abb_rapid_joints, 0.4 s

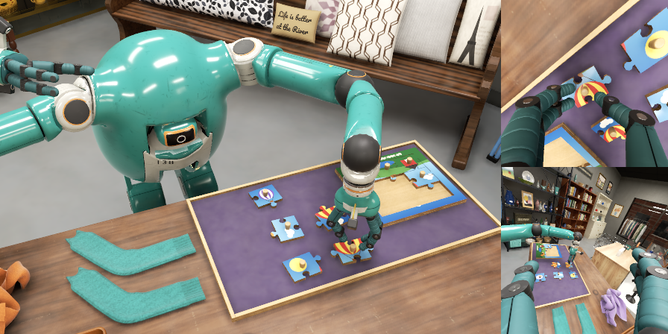R joints 44 88 51 119 -53 63 -107, 368 -234 439, 53 84 -12, 81 -46 36, 126, tips 0 -75 146, 12 74 147, -12 74 147. L joints 111 57 -65 70 -92 99 -97, 634 231 59, 4 4 -100, -70 -71 -6, 26, tips 0 22 146, 12 -21 147, -12 -21 147. Torso joints 378. Base. Camera 1187 -259 873, -69 31 -65, 42 91 -2
T_ROB_R: MoveAbsJ [43.9,87.5,51.2,118.7,-53.1,63.5,-107.4], vmax, fine, tool0;
T_ROB_R: g_MoveTo 126.1;
T_ROB_R: Set_thumb [0.0,-74.9,145.6];
T_ROB_R: Set_index [11.5,73.6,146.7];
T_ROB_R: Set_middle [-11.5,73.6,146.7];
T_ROB_L: MoveAbsJ [110.7,57.0,-65.5,70.3,-92.3,98.6,-96.5], vmax, fine, tool0;
T_ROB_L: g_MoveTo 26.4;
T_ROB_L: Set_thumb [0.0,22.4,145.8];
T_ROB_L: Set_index [11.5,-21.1,146.7];
T_ROB_L: Set_middle [-11.5,-21.1,146.9];
Set_torso [377.6];
Set_base [0.0,0.0,0.0];

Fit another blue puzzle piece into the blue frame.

T_ROB_L: MoveAbsJ [109.3,57.8,-65.3,72.3,-92.2,97.4,-95.7], vmax, fine, tool0;
T_ROB_L: g_MoveTo 15.2;
T_ROB_L: Set_thumb [0.0,16.4,145.8];
T_ROB_L: Set_index [11.5,-16.1,146.7];
T_ROB_L: Set_middle [-11.5,-15.1,146.9];
Set_base [0.0,0.1,0.0];
